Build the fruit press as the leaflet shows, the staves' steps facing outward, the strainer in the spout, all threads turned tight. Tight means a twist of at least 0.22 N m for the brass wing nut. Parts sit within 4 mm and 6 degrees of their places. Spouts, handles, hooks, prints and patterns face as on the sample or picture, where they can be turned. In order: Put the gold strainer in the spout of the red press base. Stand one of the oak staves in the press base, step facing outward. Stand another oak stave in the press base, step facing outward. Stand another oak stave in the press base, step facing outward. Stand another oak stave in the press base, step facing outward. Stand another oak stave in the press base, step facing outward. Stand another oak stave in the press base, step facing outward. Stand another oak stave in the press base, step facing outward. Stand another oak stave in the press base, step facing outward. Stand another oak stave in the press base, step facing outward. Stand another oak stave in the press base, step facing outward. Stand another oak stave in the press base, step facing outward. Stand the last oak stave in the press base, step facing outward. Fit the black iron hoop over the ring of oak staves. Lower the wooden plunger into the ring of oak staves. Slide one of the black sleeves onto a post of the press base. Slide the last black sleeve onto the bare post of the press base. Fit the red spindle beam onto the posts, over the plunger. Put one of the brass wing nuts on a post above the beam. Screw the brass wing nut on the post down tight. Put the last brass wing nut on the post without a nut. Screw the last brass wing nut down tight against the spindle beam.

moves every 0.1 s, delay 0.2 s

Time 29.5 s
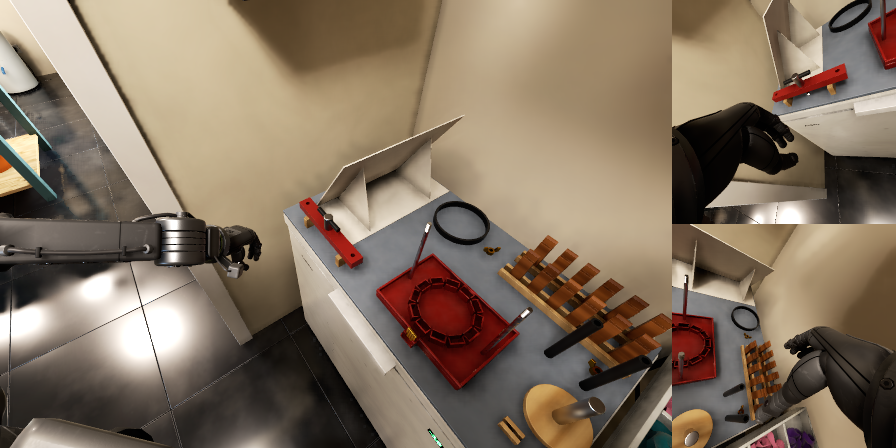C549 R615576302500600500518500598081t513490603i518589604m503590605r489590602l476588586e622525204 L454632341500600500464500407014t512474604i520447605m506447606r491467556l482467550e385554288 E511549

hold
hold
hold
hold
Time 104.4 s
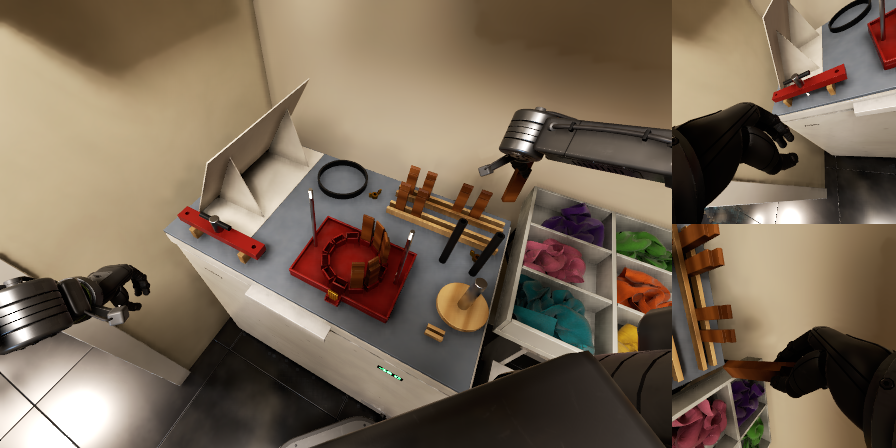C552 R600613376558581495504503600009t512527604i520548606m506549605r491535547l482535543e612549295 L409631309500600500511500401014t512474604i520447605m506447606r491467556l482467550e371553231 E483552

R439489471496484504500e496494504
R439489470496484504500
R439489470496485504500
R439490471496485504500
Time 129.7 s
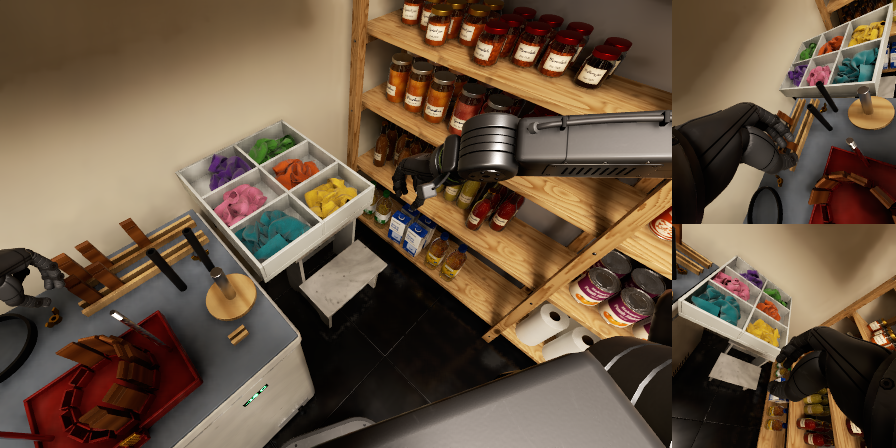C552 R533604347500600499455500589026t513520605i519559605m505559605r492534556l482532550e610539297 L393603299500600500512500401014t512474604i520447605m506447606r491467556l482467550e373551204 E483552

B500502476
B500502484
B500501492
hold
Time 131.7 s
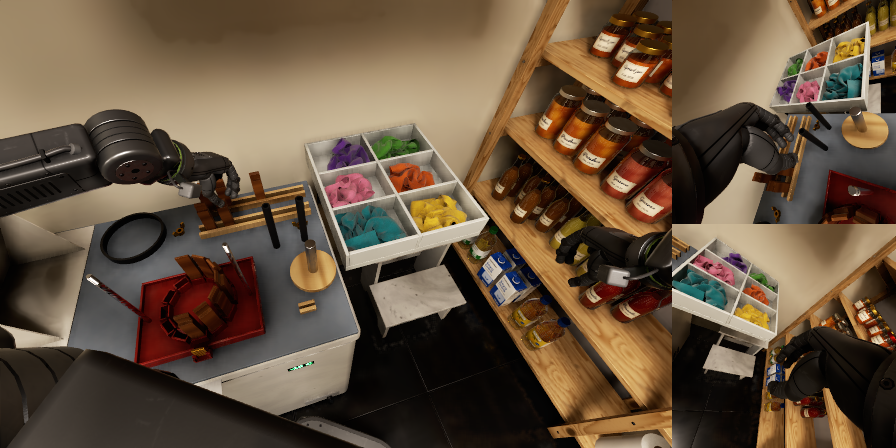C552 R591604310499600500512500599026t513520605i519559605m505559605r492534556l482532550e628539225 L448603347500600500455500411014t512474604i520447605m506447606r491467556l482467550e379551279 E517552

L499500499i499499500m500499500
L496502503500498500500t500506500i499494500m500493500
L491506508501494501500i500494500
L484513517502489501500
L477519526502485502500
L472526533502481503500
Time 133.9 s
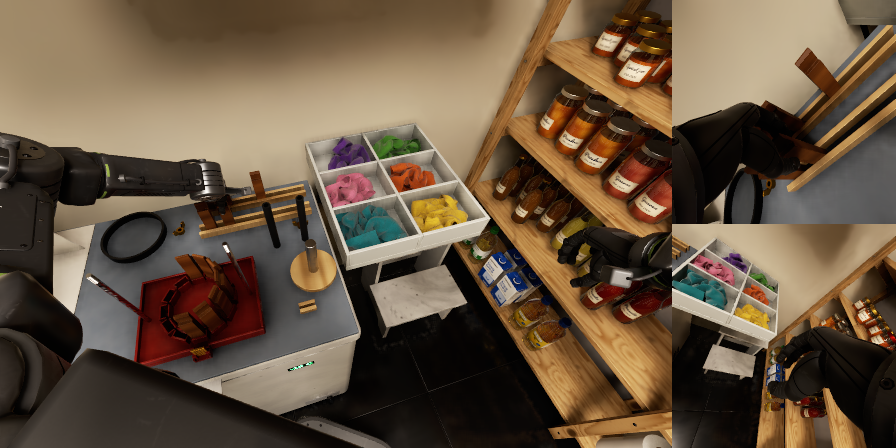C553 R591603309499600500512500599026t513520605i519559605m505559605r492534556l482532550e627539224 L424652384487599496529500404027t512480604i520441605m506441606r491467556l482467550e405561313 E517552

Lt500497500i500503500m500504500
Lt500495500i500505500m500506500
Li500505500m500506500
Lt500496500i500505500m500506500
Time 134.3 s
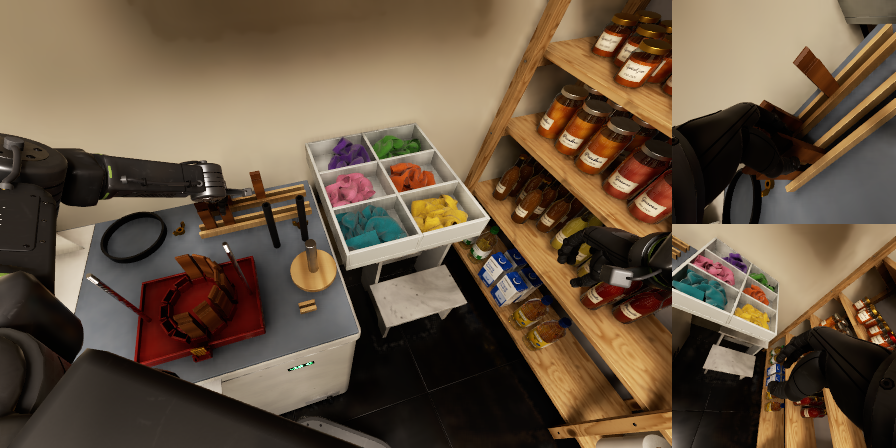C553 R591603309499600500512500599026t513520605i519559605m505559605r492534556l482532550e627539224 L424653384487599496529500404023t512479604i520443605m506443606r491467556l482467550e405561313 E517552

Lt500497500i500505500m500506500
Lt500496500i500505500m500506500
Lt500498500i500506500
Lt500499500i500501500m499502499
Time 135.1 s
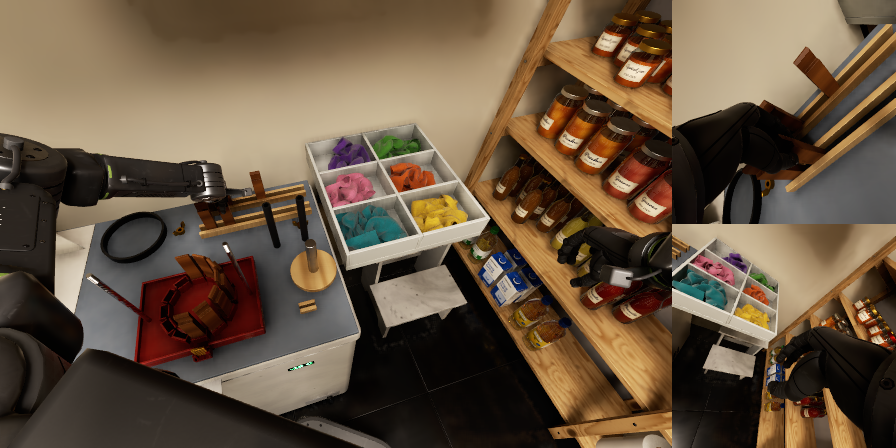C553 R591603309499600500512500599026t513520605i519559605m505559605r492534556l482532550e627539224 L424652384487599496529500404011t513474605i520451606m505451606r491467555l482467550e405561313 E517552

Lt501486496i498507498m500508497r500500498l501500498
Lr500500498
Lr500500498l500500498
hold
Lr500500498l500500498
L500498499
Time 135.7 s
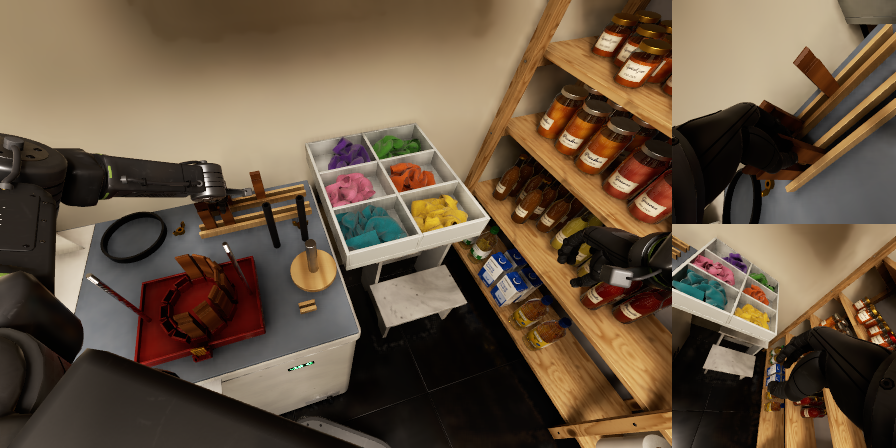C553 R591603309499600500512500599026t513520605i519559605m505559605r492534556l482532550e627539224 L424652384487599496529500404009t513473605i519451606m506452606r492467551l482467546e405561313 E517552

L500495498r500499498l500499498
L500488498500501500500
L500480497500503500500
L501469495501508500500
L502460492502514501500r500499499l500499499
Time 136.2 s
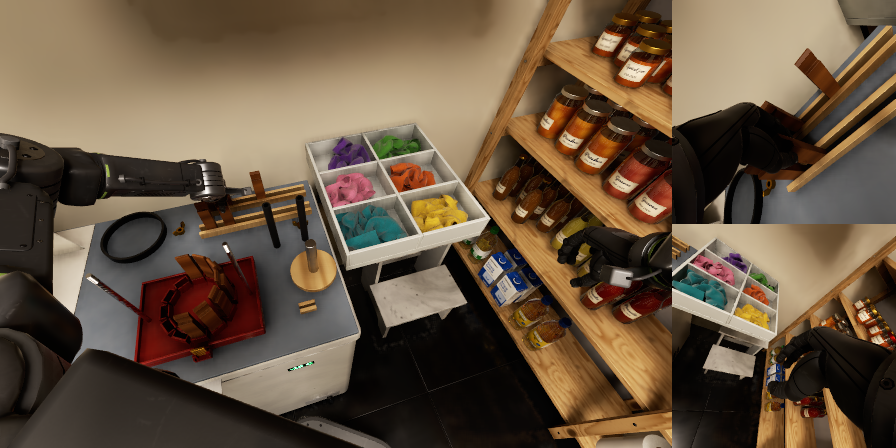C553 R591603309499600500512501599026t513520605i519559605m505559605r492534556l482532550e627539224 L424651384487599496528500404009t513474605i519451606m506452606r492466549l482466543e404560312 E517552

L502454488502521501500
L503451486502526501500
L503449485502529501500
L504448485503530501500r500499499
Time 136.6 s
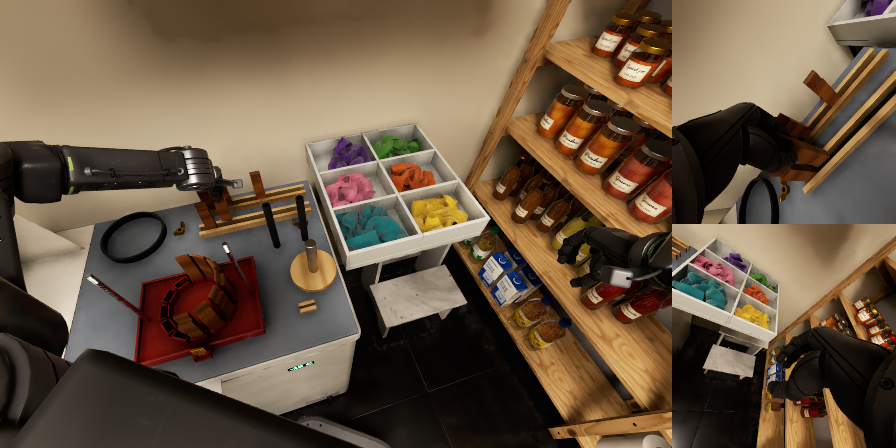C553 R591603309499600500512501599026t513520605i519559605m505559605r492534556l482532550e627539224 L424638382486599500514502401009t513473605i519451606m506452606r492465548l482465543e396554306 E517552

L504448485503531501500
L504448484503531501500
L503451484502531501500
L501457483502531501500
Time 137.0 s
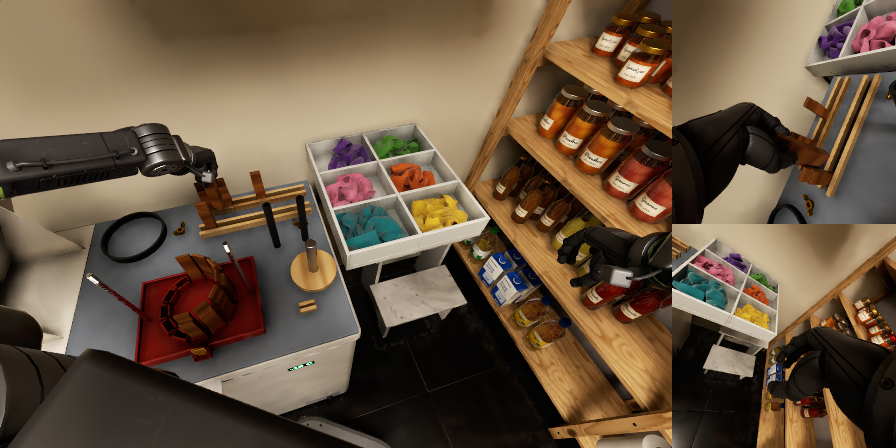C553 R591603309499600500512501599026t513520605i519559605m505559605r492534556l482532550e628539224 L426620377485599508478505403009t513473605i519451606m506452606r492464547l482465542e386550294 E517552

L495472481501531501500
L489488479500531500500
L481509476499531499500
L475526474498531498500
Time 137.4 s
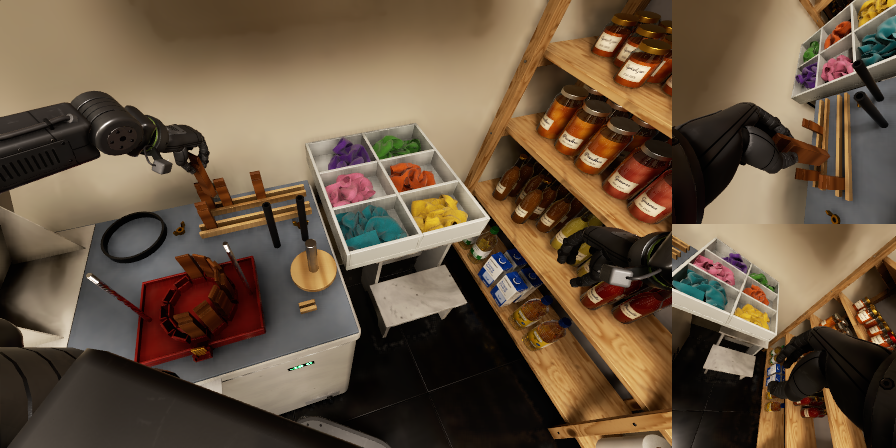C552 R591603309499600500512500599026t513520605i519559605m505559605r492534556l482532550e628539224 L426605372488598516443506418009t513473605i519451606m506452606r492464547l482465542e380551283 E517552

L471538472498531498500
L469542471498531499500
L469544471498531499500
L470543471498531499500
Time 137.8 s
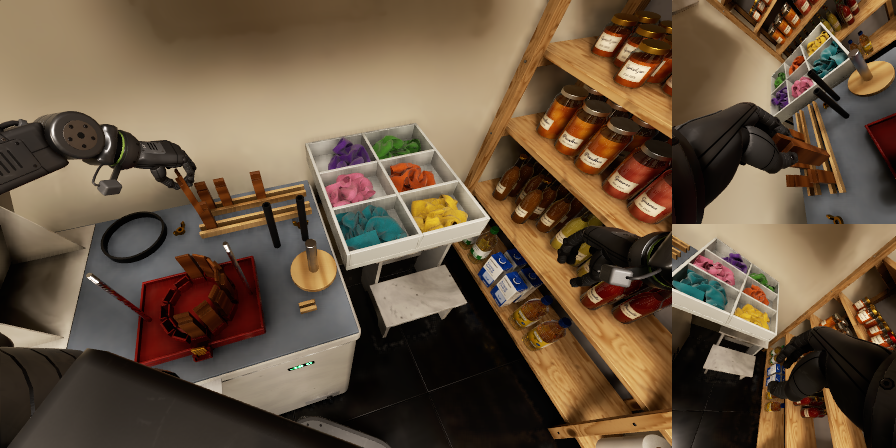C552 R591603310499600500512500599026t513520605i519559605m505559605r492534556l482532550e628539224 L419612363496598517417506445009t513473605i519451606m506452606r492464547l482465542e378553276 E517552

L471541472498531499500
L474538473498531499500
L480530474498531500500
L487522476499531501500
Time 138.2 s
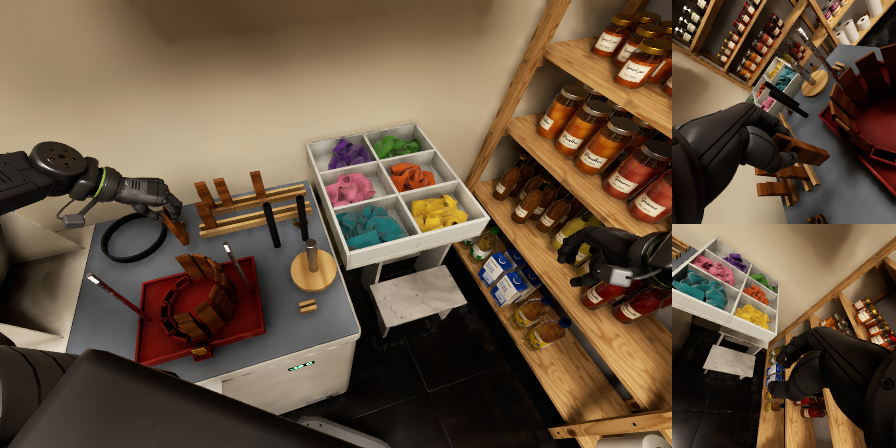C552 R591603310499600500512500599026t513520605i519559605m505559605r492534556l482532550e628539224 L408628353503599514402506480009t513473605i519451606m506452606r492464547l482465542e379553278 E517552

L496511477500531501500
L503503479501531502500
L508497480502531502500
L510495481502531502500t500486495
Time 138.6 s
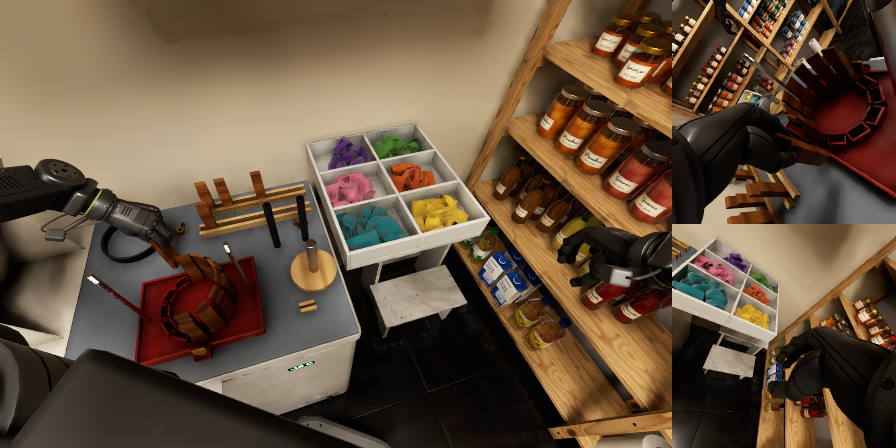C553 R591603309500600500512501599026t513520605i519559605m505559605r492534556l482532550e628539224 L403637344508599511402506518009t513473605i519451606m506452606r492464547l482465542e382554285 E517552

L510496482501529502500
L509499484501525501500
L507503488500519501500
L504506491500513501500
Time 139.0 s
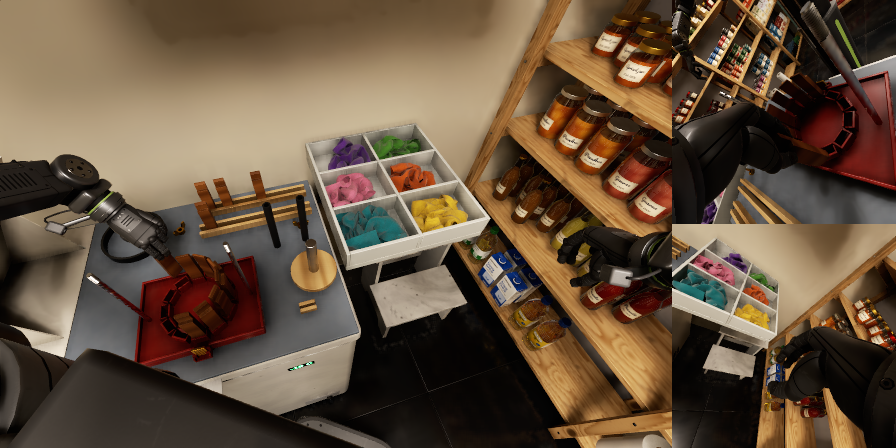C552 R591603309499600500512500599026t513520605i519559605m505559605r492534556l482532550e628539224 L405637337510599510415503553009t512473604i519451606m506452606r492464547l482465542e382554286 E517552

L502508495
L501507497500503500500
hold
hold
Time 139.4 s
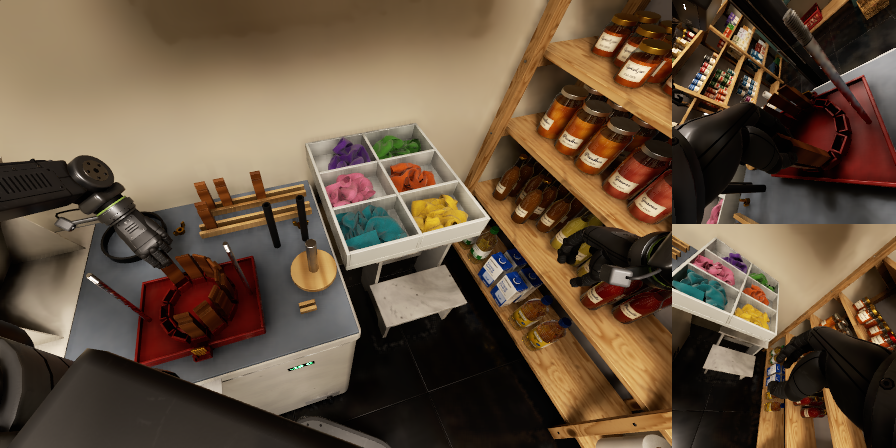C553 R591603309499600500512501599026t513520605i519559605m505559605r492534556l482532550e628539224 L407638334510599508427502568009t512473604i519451606m506452606r492464547l482465542e383554288 E517552

L500500499
hold
hold
Li500506498
L501500499
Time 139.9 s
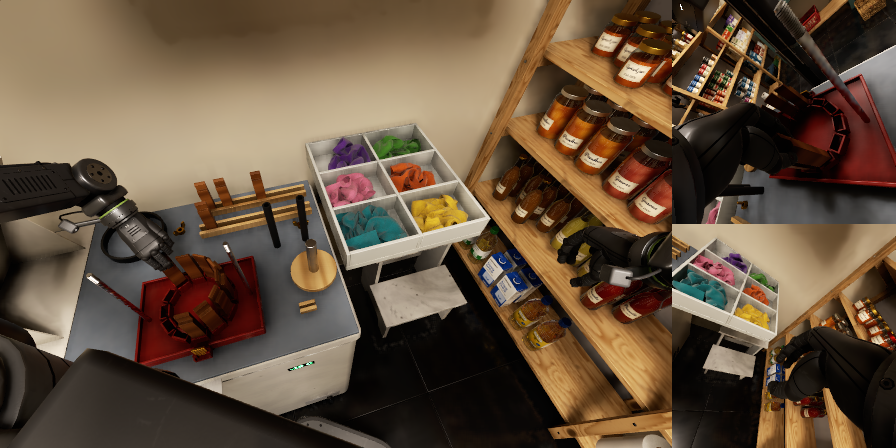C553 R591603309499600500512500599026t513520605i519559605m505559605r492534556l482532550e628539224 L407640334511599508427502569009t512473604i519451606m506452606r492464547l482465542e383554289 E517552

L502502499500501500500
L502504499
L501505498500501500500
L500505498
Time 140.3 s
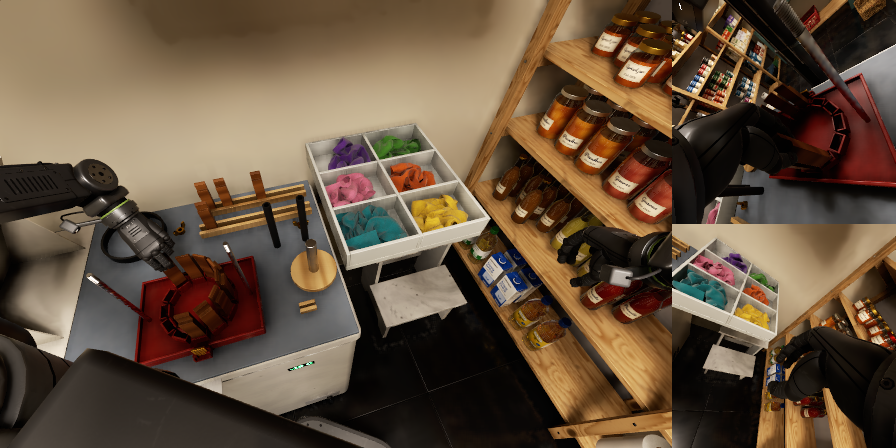C552 R591603309499600500512500599026t513520605i519559605m505559605r492534556l482532550e628539224 L408640334511599508428502569009t512473604i521452606m506452606r492464547l482465542e384554289 E517552

L500505498
L500505499
L500506499
L500506499
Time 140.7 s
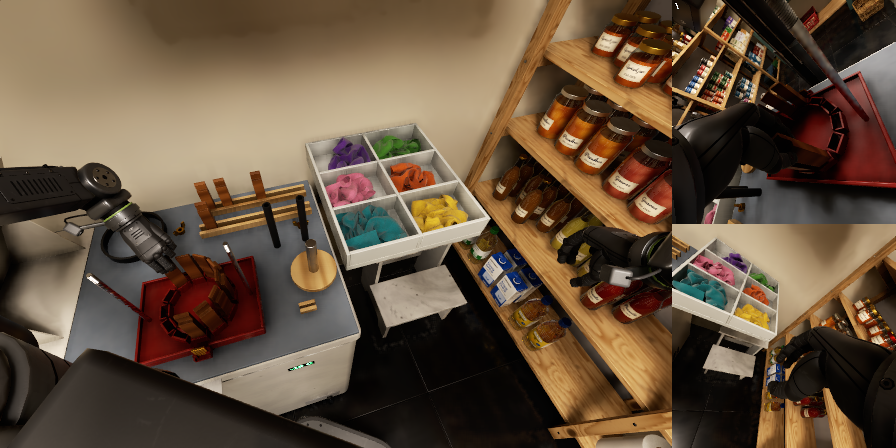C553 R591603309499600500512500599026t513520605i519559605m505559605r492534556l482532550e628539224 L408643334511599508428503569009t512473604i521452606m506452606r492464547l482465542e384555291 E517552

L501506499
L501505499
L500505499t502486496i498505498m498509496
L500506499
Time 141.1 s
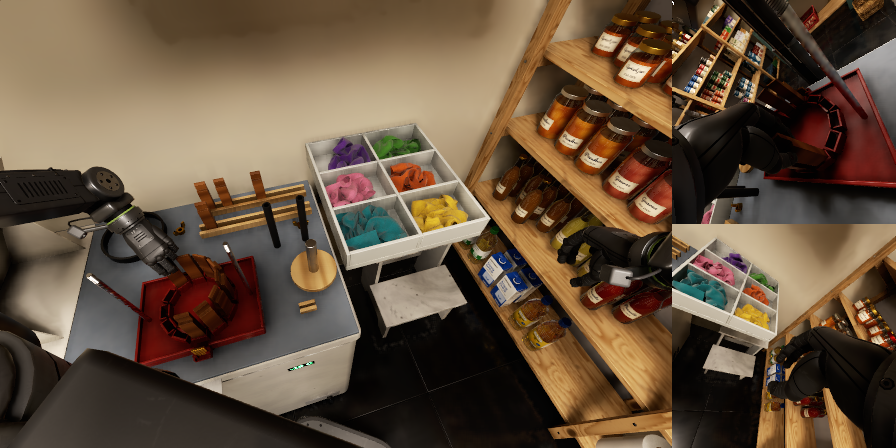C553 R591603309499600500512500599026t513520605i519559605m505559605r492534556l482532550e628539224 L408645334511599508428503569009t512473604i521452606m506452606r492464547l482465542e385556292 E517552

L500506499
hold
Li499506498m500507496
hold
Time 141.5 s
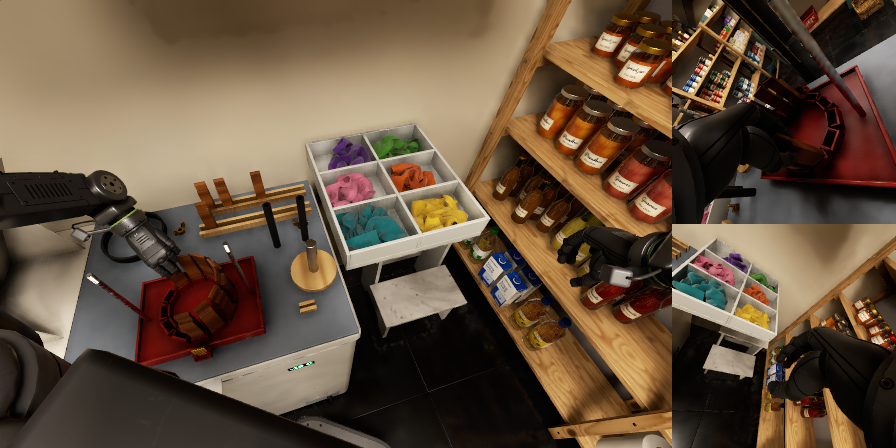C553 R591603309499600500512500599026t513520605i519559605m505559605r492534556l482532550e628539224 L408647334511599508428503569009t512473604i520451606m504452606r492464547l482465542e386556293 E517552

hold
Lt501493498i500503499m500504498
Lt500501500i499500500m500500501
Li500499500m500499500
Lt500501500i500498500m500499500
Lt500502500i500498500m500498500
Lt500503500i500497500m499497500
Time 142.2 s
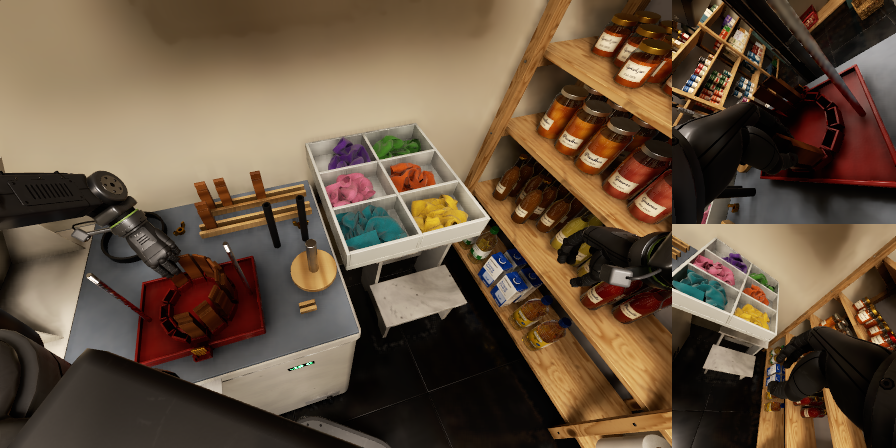C552 R591603309499600500512500599026t513520605i519559605m505559605r492534556l482532550e628539224 L408647334511599508428502569012t512475605i520450606m505450606r492464547l482465542e386557293 E517552

Lt500507500i500492500m500490499r500500502l500502502
Lt500505500m500492499r500501503l500502504
Lt500502500r500501506
Lm501499500r500501505l501500505
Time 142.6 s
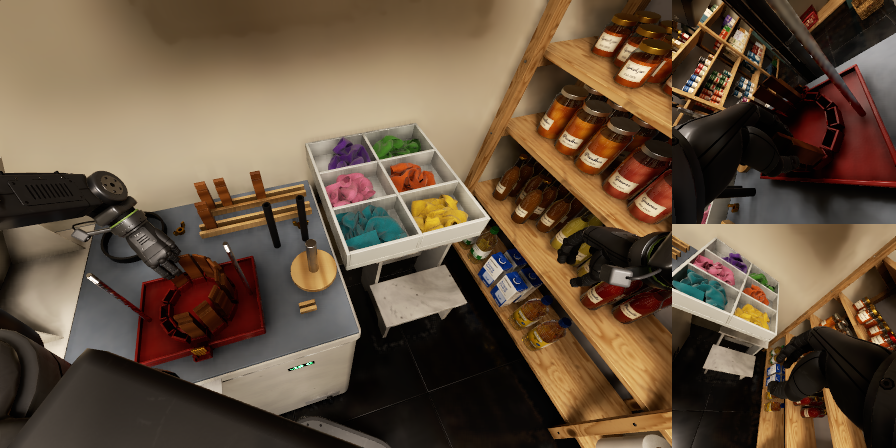C553 R591603309499600500512501599026t513520605i519559605m505559605r492534556l482532550e628539224 L408648334511599508428502569023t512480605i520444606m504444606r492464548l482466543e386557293 E517552

hold
Lr500500503
Lr499500503l500500501
Lr499500503
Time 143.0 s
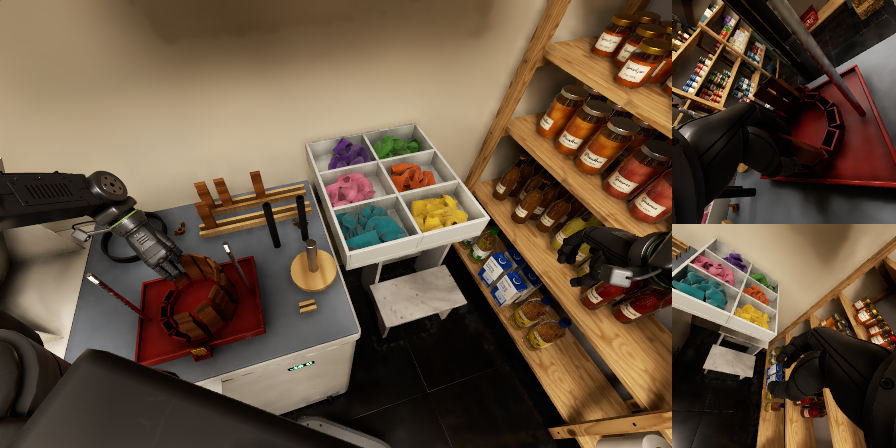C552 R591603309499600500512500599026t513520605i519559605m505559605r492534556l482532550e628539224 L408647334511599508428502569027t512481605i520441606m505441605r492466553l482467549e386557293 E517552

L501496499501500501500r500501503l500500501
L501490499503500503500
L502479497505497505500
L503467494507494506500r500500499
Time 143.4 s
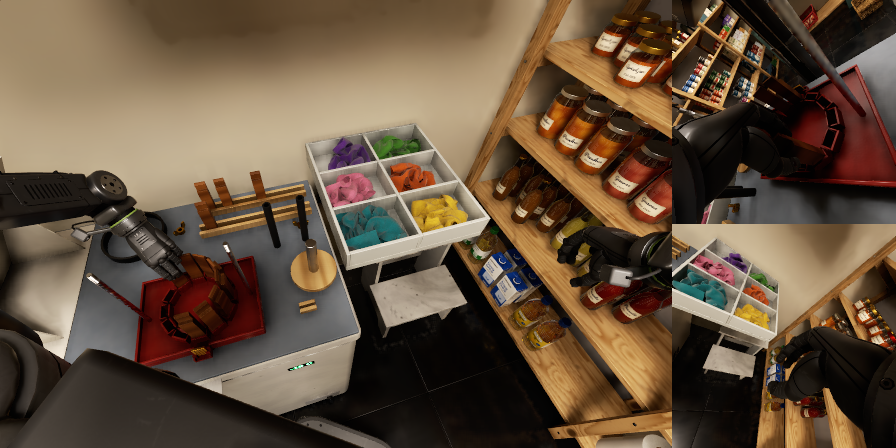C553 R591603309499600500512501599026t513520605i519559605m505559605r492534556l482532550e628539224 L408647334510599508428502569027t512481605i520441606m505441605r491466557l482467550e386556293 E517552

L506457491507488506500
L509450487507482504500
L512446484506476502500r500500499
L514444482505472500500
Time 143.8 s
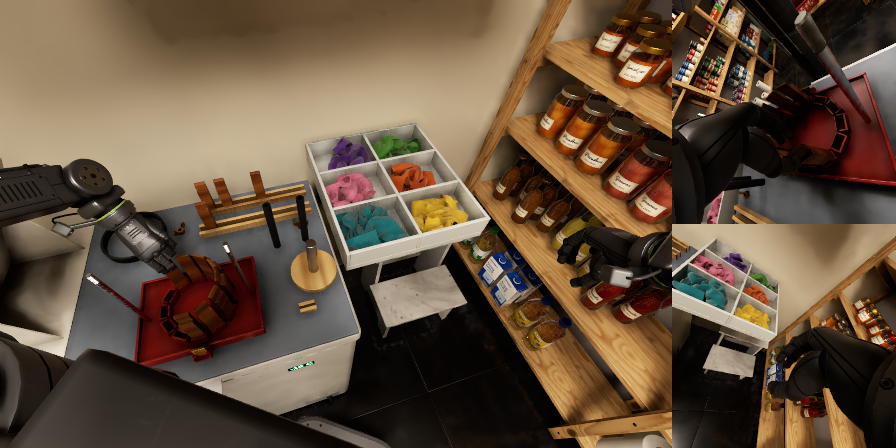C553 R591603309499600500512501599026t513520605i519559605m505559605r492534556l482532550e628539224 L409635332502599517422491562027t512481605i520441606m505441605r492467556l482467550e380554281 E517552

L514445484504470498500
L513449488504469497500
L510456499504469498500
L506466513505469498500
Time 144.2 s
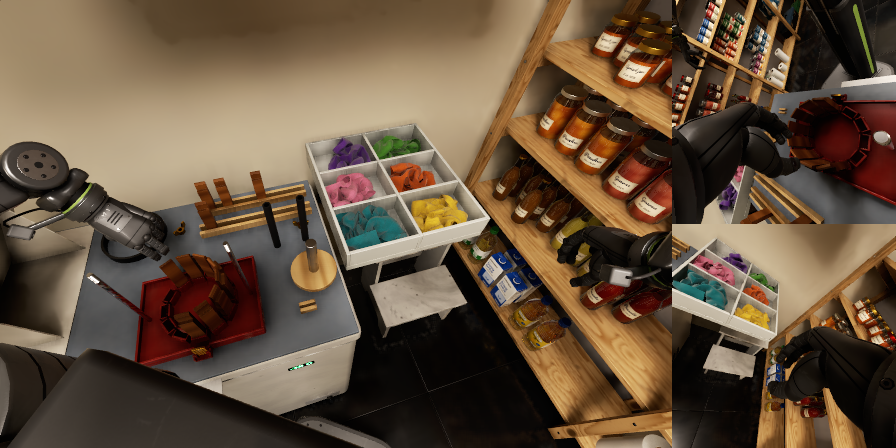C552 R591603310499600500512501599026t513520605i519559605m505559605r492534556l482532550e628539225 L413615328494597523406487532027t512481605i520441606m505441605r492467556l482467550e375554261 E517552

L501476529506469499500
L497484541506469500500
L495489549506469501500
L494492552507470501500
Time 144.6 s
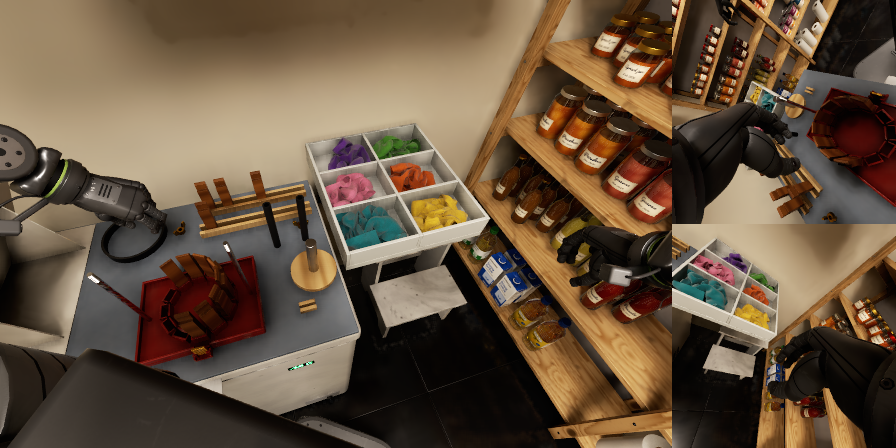C552 R591603310499600500512500599026t513520605i519559605m505559605r492534556l482532550e628539225 L414604334486596525401487493027t512481605i520441606m505441605r492467556l482467550e374554254 E517552

L494493553508470501500
L494492553508469501500
L494492553508469501500
L494492553508469502500
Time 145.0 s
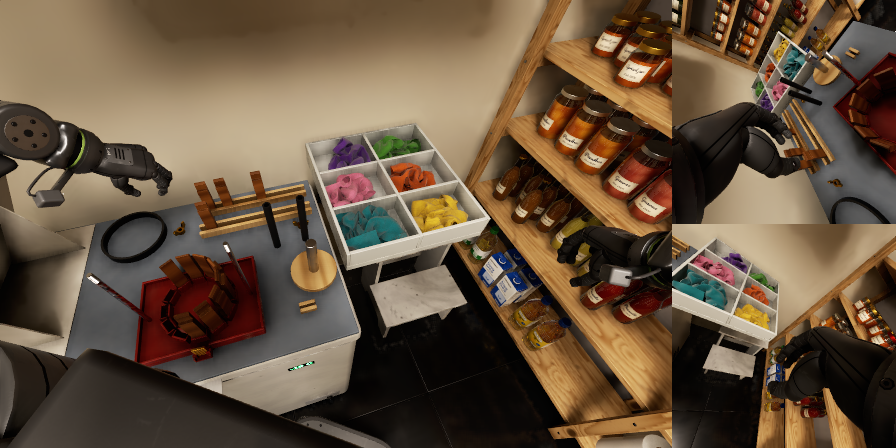C552 R591603310499600500512501599026t513520605i519559605m505559605r492534556l482532550e628539224 L412601352475594525411488456027t512481605i520441606m505441605r492467556l482467550e375552263 E517552

L494493553508469502500
L494495552507469502500
L496502546507469502500
L498513537506469503500
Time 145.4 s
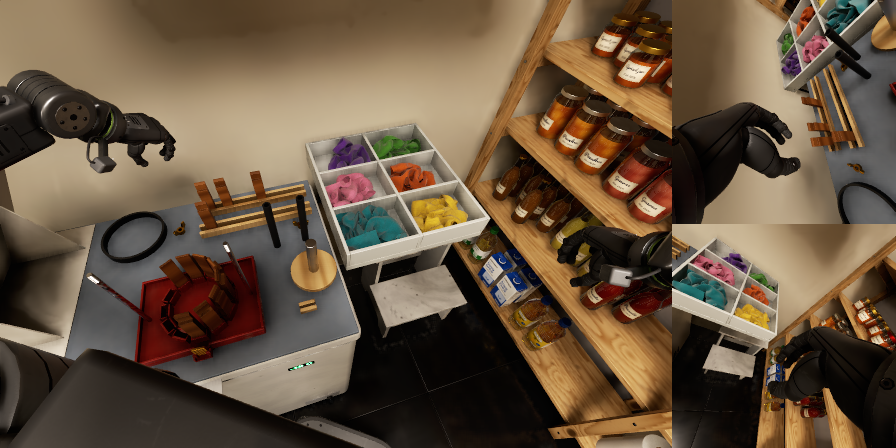C552 R591603310500600500512500599026t513520605i519559605m505559605r492534556l482532550e628539224 L409598371465591521434492425027t512481605i520441606m505441605r492467556l482467550e378550276 E517552

L501529524505469505500e519503537
L504545511504470506500e521506536
L507556501504470507500e523510534
L508563496503469507500e529516538
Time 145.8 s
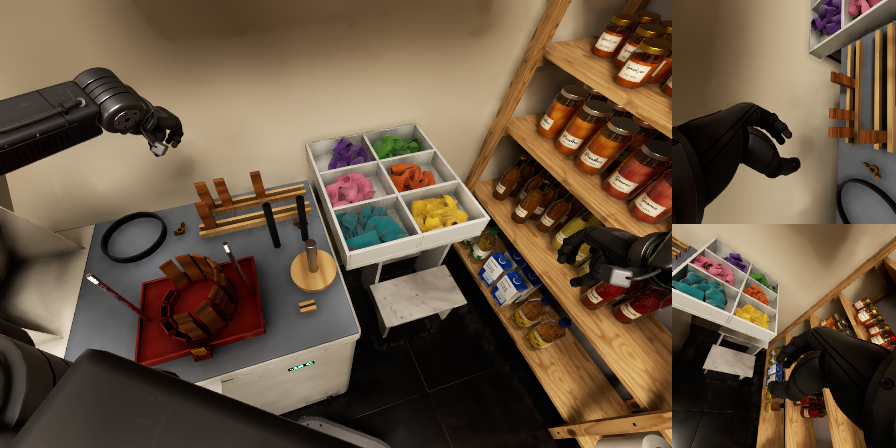C553 R591603309500600500512500599026t513520605i519559605m505559605r492534556l482532550e628539224 L408604383455589511467495406027t512481605i520441606m505441605r492467556l482467550e384551290 E517552

L508566494503470507500e534522539
L508567493502471507500e539525539
L507564493502475506500e539529533
L505559494501480505500
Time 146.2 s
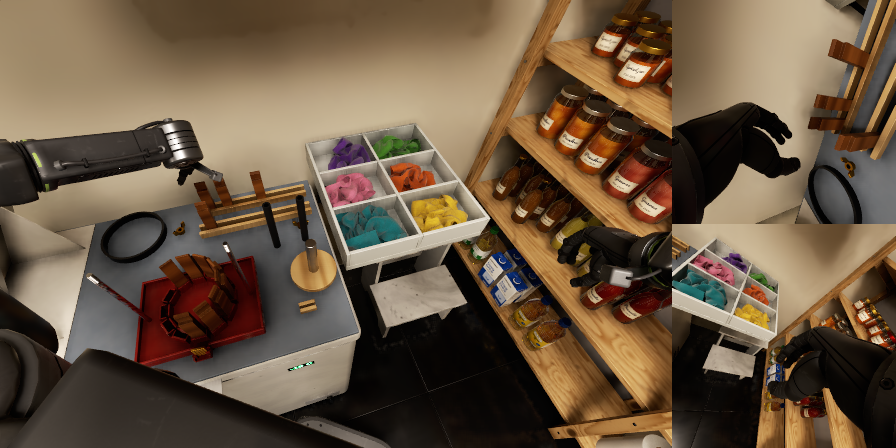C553 R591603309500600500512500599026t513520605i519559605m505559605r492534556l482532550e628539224 L410626382448585496504498400027t512481605i520441606m505441605r492467556l482467550e393555302 E517552

L503550495501487503500
L502540496500493502500
L501528497500497501500
L500517498
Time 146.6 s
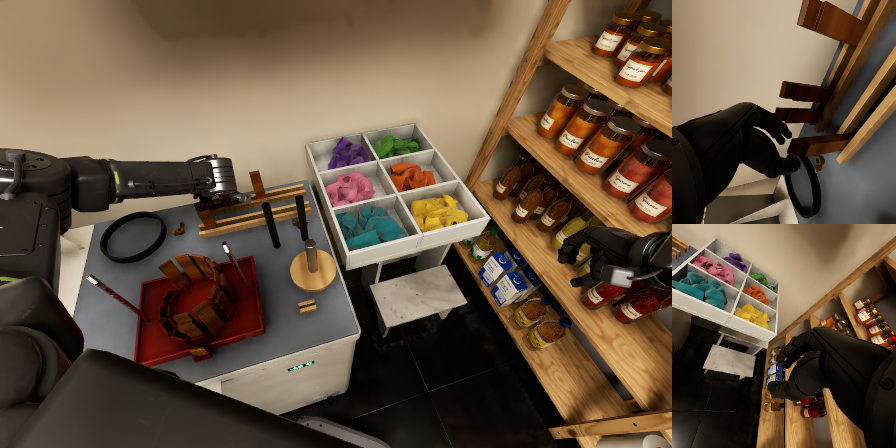C553 R591603309499600500512501599026t513520605i519559605m505559605r492534556l482532550e627539224 L412646380445582485527500404027t512481605i520441606m505441605r492467556l482467550e405565312 E517552

L500509498
L500503499
hold
hold
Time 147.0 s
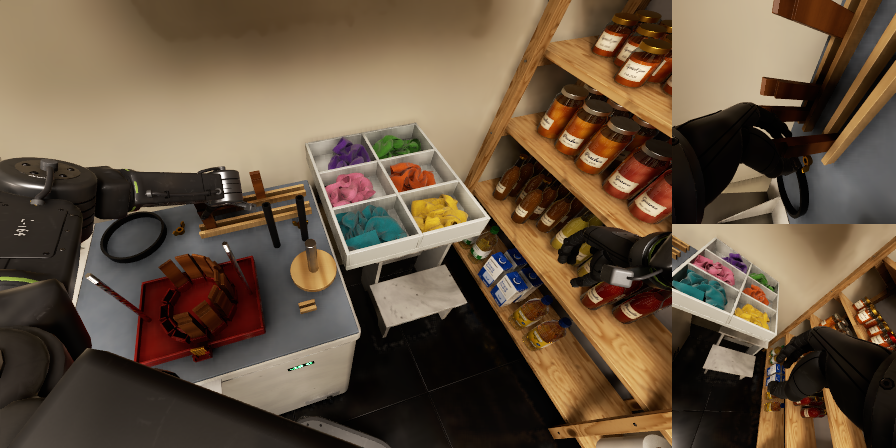C553 R591603309499600500512500599026t513520605i519559605m505559605r492534556l482532550e627539224 L412652380445582484529500404027t512481605i520441606m505441605r492467556l482467550e409570313 E517552

hold
Lt500494500i500506500m500506500
hold
Lt500495500i500507500m500506500
Lt500495500i500507500m500506500
Lt500495500i500507500m500506500
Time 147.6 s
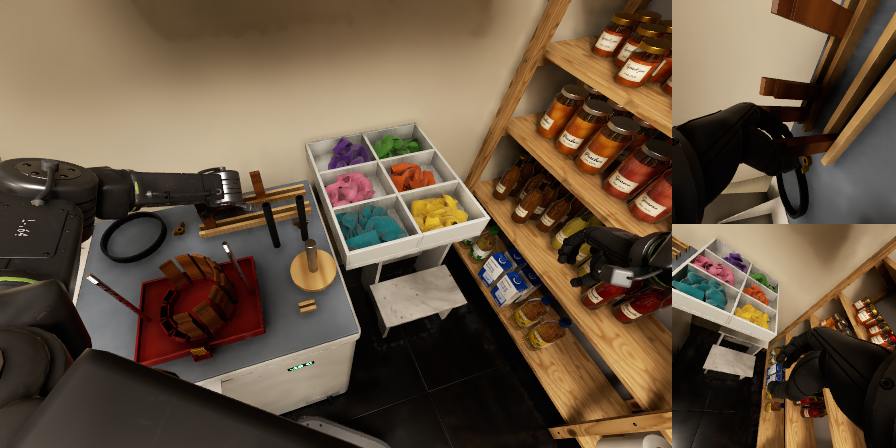C553 R591603309499600500512500599026t513520605i519559605m505559605r492534556l482532550e627539224 L412652380445582484529500404019t512477605i520445606m505445606r492467556l482467550e409570314 E517552

Lt500497500i500507500m500506500
Lt501495499i500503499m500502499
Lt501489496i499504497m500503497r500499498l500500498
Lt502484494i498506496m499505496r500500497
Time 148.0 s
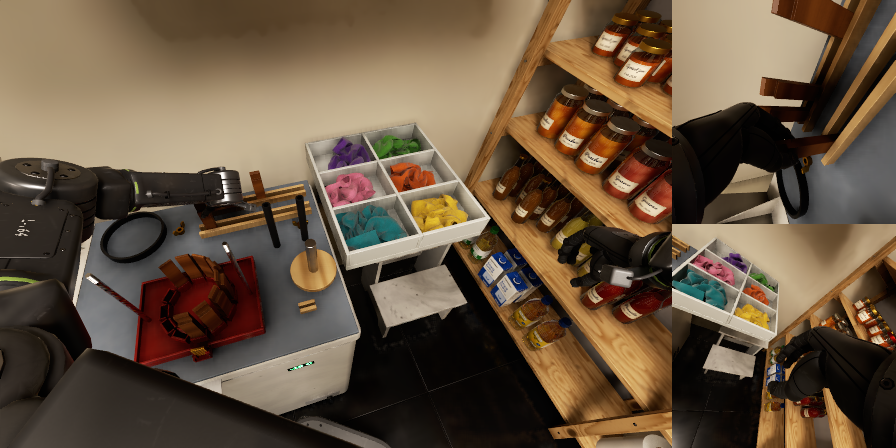C553 R591603309499600500512500599026t513520605i519559605m505559605r492534556l482532550e627539224 L412652380445582484529500404011t512475605i520451607m506451606r492467556l482467550e409570314 E517552

Li498507497l501500498
Lr500500498l501500498
Lt501487496r500500498
Li499509497r500500498l500500498
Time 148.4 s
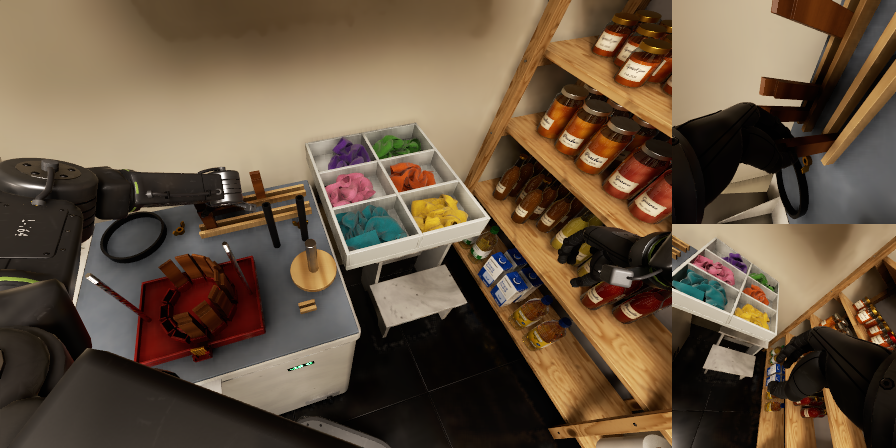C553 R591603309499600500512501599026t513520605i519559605m505559605r492534556l482532550e627539224 L412652380445582484529500404009t513473604i520451605m505451605r492467553l482467548e409570313 E517552

hold
Lr500500498l500500498
hold
L500498499r500500498l500499498
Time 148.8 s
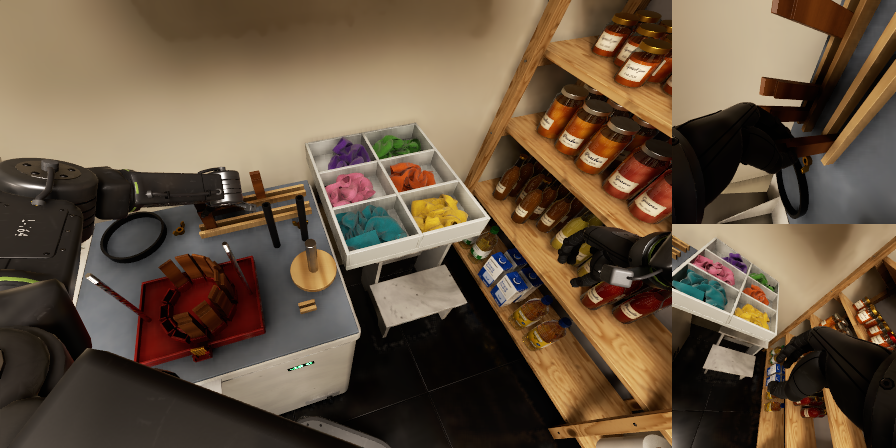C553 R591603309499600500512500599026t513520605i519559605m505559605r492534556l482532550e627539224 L412652380445582484529500404009t512473604i520451605m505451605r492467551l482467546e409570313 E517552

L500497499
L500491498
L499484496501501500500r500499499l500499499
L498473491501504499500
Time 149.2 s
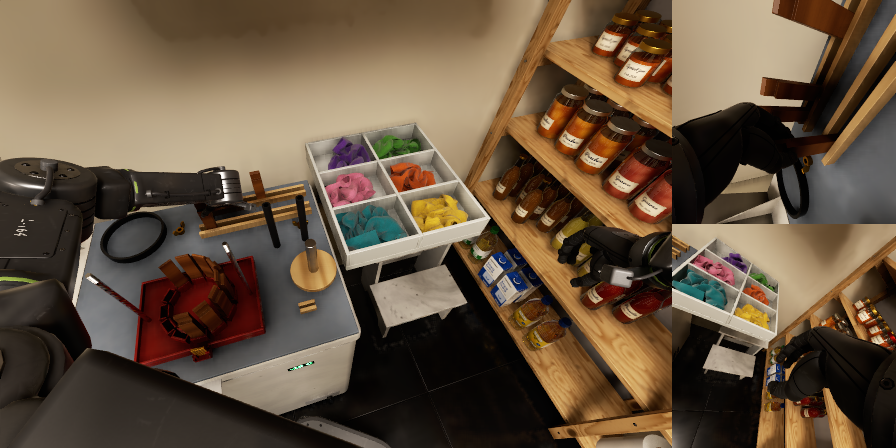C553 R591603309499600500512500599026t513520605i519559605m505559605r492534556l482532550e627539224 L412652380445582484529500404009t512473604i520451605m505451605r492467549l482466544e409570313 E517552

L495463485502507499500
L493455476503511498500e461471473
L490449469504514498500r499499499
L488447464504517498500
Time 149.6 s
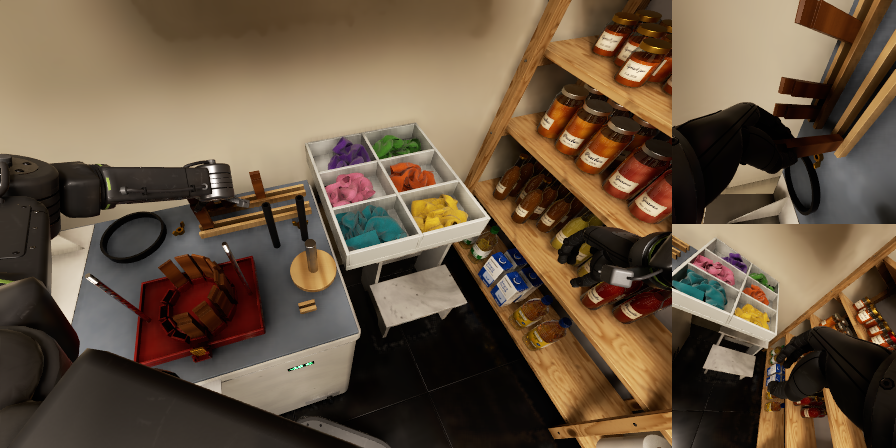C553 R591603309499600500512501599026t513520605i519559605m505559605r492534556l482532550e627539223 L411642377445583488523502403009t512473604i520451605m505451605r492466548l482465543e402565310 E517552

L487447461504518498500
L487452460503519498500
L485460457501519500500
L482475454498520502500
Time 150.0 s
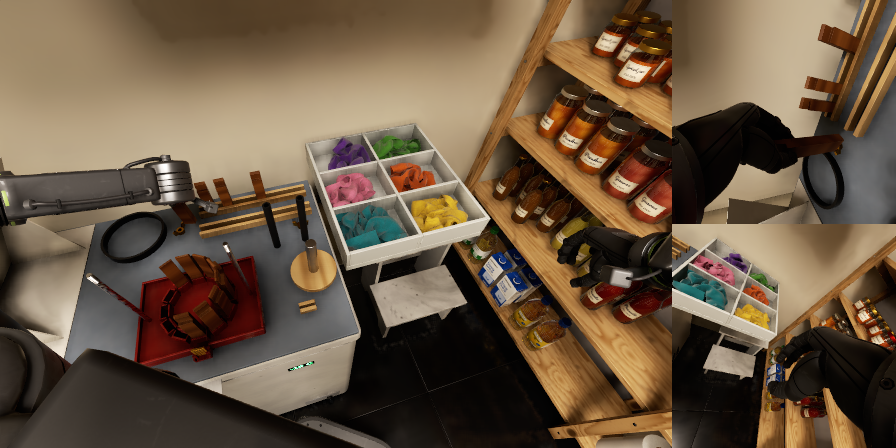C553 R591603309499600500512501599026t513520605i519559605m505559605r492534556l482532550e628539224 L407624366446584504503506400009t512473604i520451605m505451605r491465547l482465543e386556293 E517552

L479492450494520505500
L477507447491520507500
L477516444490521508500e493489444
L483521444491521507500e496487447
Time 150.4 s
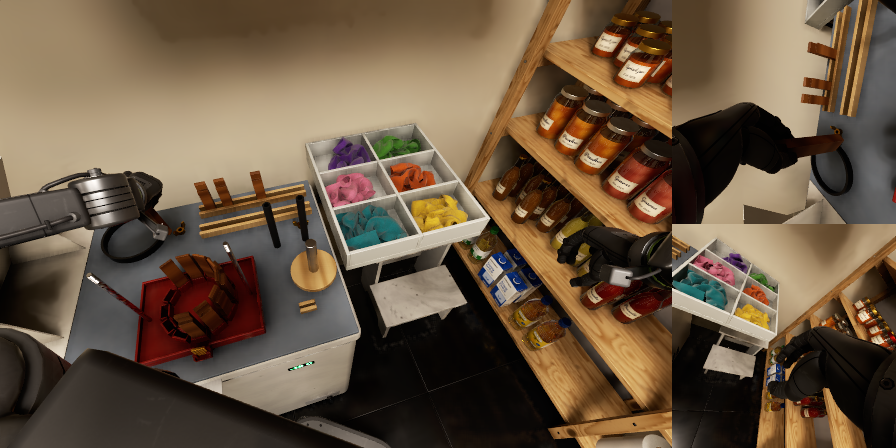C552 R591603310499600500512501599026t513520605i519559605m505559605r492534556l482532550e628539224 L401616350446583514478503402009t512473604i520451605m505451605r491465547l482465543e376551270 E517552

L493523444494520504500e500490452
L504524444498519501500e502492453
L516525445502519498500e505501454
L523525448504518495500e507508453
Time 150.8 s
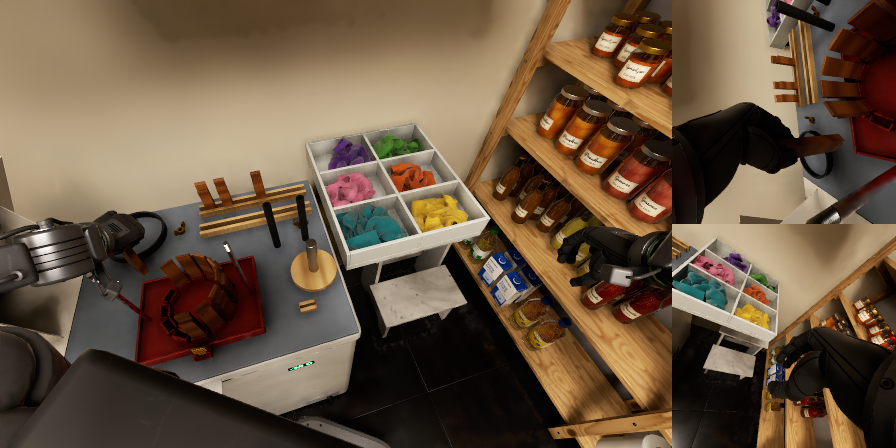C552 R591603310499600500512501599026t513520605i519559605m505559605r492534556l482532550e628539225 L396624331444580521455492411009t512473604i520451605m505451605r491465547l482465543e374547250 E517552

Re500500500 L526526452505517494500e510516452
L523525461504514494500e512521458
L517523471503510495500
L511519483501506496500
